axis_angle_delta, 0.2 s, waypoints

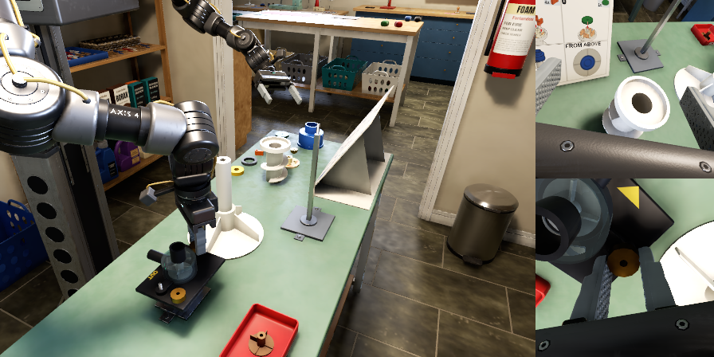R 431 -326 846, 0 -1 -100, -61 79 0, 26. L 549 246 985, 53 -74 -41, -76 -63 17, 110. Base. Camera 649 -891 1356, -11 86 -51, 99 14 2

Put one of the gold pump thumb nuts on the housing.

right position: 0.1 -0.1 -0.1; rotation: 0.00 0.00 -1.00 22.5; gripper: 2.2
left position: 0.0 0.0 0.0
base: 0.0 0.0 0.0
